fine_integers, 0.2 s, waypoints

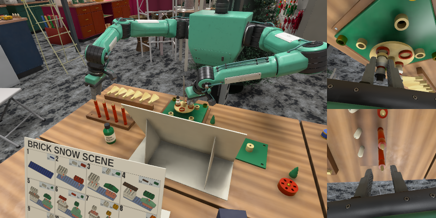R 763 -358 159, 8 -24 -97, 95 31 0, 36. L 503 37 96, -31 -39 -87, 79 -61 0, 22. Base. Camera 1243 337 606, -69 -44 -57, -52 85 -3
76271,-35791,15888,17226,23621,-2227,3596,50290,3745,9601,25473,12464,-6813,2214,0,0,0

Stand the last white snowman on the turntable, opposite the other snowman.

76286,-35792,15876,17220,23614,-2240,3596,50335,3808,8935,25468,12470,-6812,13,4,9,0
